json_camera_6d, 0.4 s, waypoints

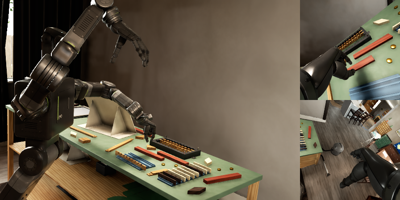R -74 -136 1207, -8 98 19, 98 10 -14, 96, tips 15 -12 123, 21 106 124, 4 106 125, -13 107 122, -28 104 102. L -3 228 1974, -1 97 23, -70 16 -70, 8, tips 15 -30 124, 16 -63 125, 7 -44 74, -10 -40 66, -22 -39 59. Base. Camera 1572, 7 -98 -19
{"right": {"position": [-0.074, -0.136, 1.207], "rotation": [0.156, -0.177, 0.972, 0.985, 0.104, -0.139], "gripper": 0.096, "thumb": [0.015, -0.012, 0.123], "index": [0.021, 0.106, 0.124], "middle": [0.004, 0.106, 0.125], "ring": [-0.013, 0.107, 0.122], "little": [-0.028, 0.104, 0.102]}, "left": {"position": [-0.003, 0.228, 1.974], "rotation": [0.713, 0.174, -0.679, -0.701, 0.157, -0.696], "gripper": 0.008, "thumb": [0.015, -0.030, 0.124], "index": [0.016, -0.063, 0.125], "middle": [0.007, -0.044, 0.074], "ring": [-0.010, -0.040, 0.066], "little": [-0.022, -0.039, 0.059]}, "base": [0.000, 0.000, 0.000]}

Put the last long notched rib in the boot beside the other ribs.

{"right": {"position": [-0.074, -0.136, 1.207], "rotation": [0.156, -0.177, 0.972, 0.985, 0.104, -0.139], "gripper": 0.096, "thumb": [0.015, -0.012, 0.123], "index": [0.021, 0.106, 0.124], "middle": [0.004, 0.106, 0.125], "ring": [-0.013, 0.107, 0.122], "little": [-0.028, 0.104, 0.102]}, "left": {"position": [-0.096, 0.251, 1.880], "rotation": [0.698, 0.184, -0.692, -0.716, 0.155, -0.681], "gripper": 0.008, "thumb": [0.015, -0.030, 0.124], "index": [0.015, -0.063, 0.125], "middle": [0.007, -0.043, 0.074], "ring": [-0.010, -0.040, 0.066], "little": [-0.022, -0.039, 0.059]}, "base": [0.000, 0.000, 0.000]}
